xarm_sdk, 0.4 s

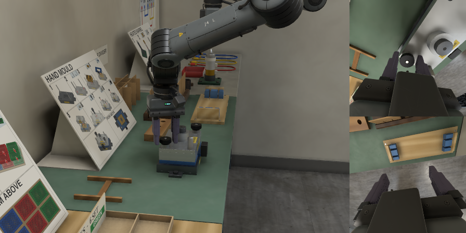R 250 -200 283, 0 0 -100, 0 -100 0, 94. L 337 327 92, 0 -1 -100, -93 -36 0, 41. Base. Camera 148 1473 536, 13 -94 -31, -99 -14 1
right.set_servo_cartesian([249.6, -199.7, 283.5, 180.0, 0.0, 0.0])
right.set_gripper_position(850)
left.set_servo_cartesian([336.7, 327.3, 92.2, 180.0, -0.7, -68.7])
left.set_gripper_position(371)
base.move(0.0, 0.0, 0.0)

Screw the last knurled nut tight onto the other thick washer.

right.set_servo_cartesian([249.8, -199.3, 283.5, 180.0, 0.0, 0.0])
left.set_servo_cartesian([336.9, 327.5, 92.5, 179.9, -0.4, -42.7])
left.set_gripper_position(9)
base.move(-0.1, 0.2, 0.0)
